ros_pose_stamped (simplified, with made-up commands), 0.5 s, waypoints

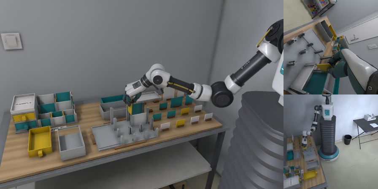R 603 -319 155, 21 -34 -92, 91 42 5, 0, tips 15 40 124, 24 54 125, 6 54 125, -10 43 56, -22 41 51. Base. Camera 535 656 692, 1 -90 -44, -100 -3 3
pose: {position: {x: 0.6032, y: -0.3194, z: 0.1547}, orientation: {x: 0.533, y: 0.822, z: -0.086, w: 0.181}}
gripper: {position: 0.0000}
thumb: {thumb_x: 0.0148, thumb_y: 0.0395, thumb_z: 0.1240}
index: {index_x: 0.0239, index_y: 0.0537, index_z: 0.1254}
middle: {middle_x: 0.0064, middle_y: 0.0539, middle_z: 0.1252}
ring: {ring_x: -0.0098, ring_y: 0.0428, ring_z: 0.0558}
little: {little_x: -0.0215, little_y: 0.0413, little_z: 0.0511}
base: {forward: 0.0000, left: 0.0000, turn_left: 0.000}

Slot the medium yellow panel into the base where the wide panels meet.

pose: {position: {x: 0.6031, y: -0.3198, z: 0.1458}, orientation: {x: 0.533, y: 0.822, z: -0.086, w: 0.182}}
thumb: {thumb_x: 0.0169, thumb_y: 0.0524, thumb_z: 0.1195}
index: {index_x: 0.0225, index_y: 0.0473, index_z: 0.1232}
middle: {middle_x: 0.0057, middle_y: 0.0478, middle_z: 0.1223}
ring: {ring_x: -0.0099, ring_y: 0.0431, ring_z: 0.0556}
little: {little_x: -0.0208, little_y: 0.0405, little_z: 0.0518}
base: {forward: 0.0002, left: 0.0001, turn_left: 0.000}
